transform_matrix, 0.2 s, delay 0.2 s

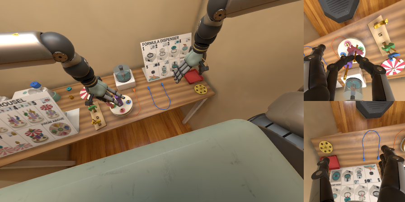R 458 -322 267, 0 0 -100, 0 100 0, 126, tips 0 -75 145, 23 74 147, 0 74 147, -23 74 147. L 466 141 195, -1 -7 -100, 37 93 -7, 0, tips 0 11 144, 23 -78 145, 0 -7 146, -23 -89 140. Base. Camera 120 -19 669, 50 -14 -86, -27 -96 0
right matrix: -1.000 0.000 -0.001 0.458 0.000 1.000 0.001 -0.322 0.001 0.001 -1.000 0.267; gripper: 0.126; thumb: 0.000 -0.075 0.145; index: 0.023 0.074 0.147; middle: 0.000 0.074 0.147; ring: -0.023 0.074 0.147
left matrix: -0.929 0.371 -0.012 0.466 0.371 0.926 -0.068 0.141 -0.014 -0.068 -0.998 0.195; gripper: 0.000; thumb: 0.000 0.011 0.144; index: 0.023 -0.078 0.145; middle: 0.000 -0.007 0.146; ring: -0.023 -0.089 0.140
base: 0.000 0.000 0.000

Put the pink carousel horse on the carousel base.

right matrix: -1.000 0.000 -0.001 0.458 0.000 1.000 0.002 -0.322 0.001 0.002 -1.000 0.267
left matrix: -0.967 -0.254 0.007 0.465 -0.253 0.961 -0.114 0.102 0.022 -0.112 -0.993 0.179; thumb: 0.000 0.003 0.141; middle: 0.000 0.006 0.139; ring: -0.023 -0.090 0.139
